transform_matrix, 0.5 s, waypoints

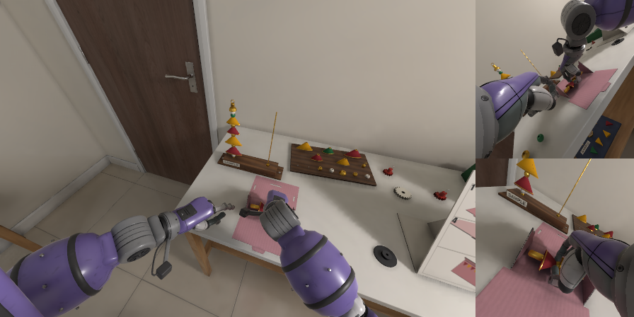R 488 -8 6, 10 9 -99, 99 -13 9, 2, tips 17 34 106, 18 59 108, 6 45 63, -10 43 56. L 387 144 66, 35 -24 -91, -74 52 -42, 0, tips 33 -78 94, 29 -109 121, 5 -40 64, -10 -38 59. Base. Camera 156 19 565, 70 17 -69, 23 -97 0
right matrix: 0.122 0.988 0.098 0.488 0.987 -0.131 0.091 -0.008 0.103 0.086 -0.991 0.006; gripper: 0.002; thumb: 0.017 0.034 0.106; index: 0.018 0.059 0.108; middle: 0.006 0.045 0.063; ring: -0.010 0.043 0.056
left matrix: -0.572 -0.743 0.346 0.387 -0.820 0.518 -0.244 0.144 0.003 -0.424 -0.906 0.066; gripper: 0.000; thumb: 0.033 -0.078 0.094; index: 0.029 -0.109 0.121; middle: 0.005 -0.040 0.064; ring: -0.010 -0.038 0.059
base: 0.000 0.000 0.000

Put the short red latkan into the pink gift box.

right matrix: 0.121 0.988 0.100 0.488 0.987 -0.131 0.091 -0.008 0.103 0.088 -0.991 0.001; gripper: 0.000; thumb: 0.018 0.037 0.105; index: 0.019 0.055 0.106
left matrix: -0.572 -0.743 0.346 0.387 -0.820 0.518 -0.245 0.144 0.003 -0.424 -0.906 0.066; thumb: 0.033 -0.077 0.094
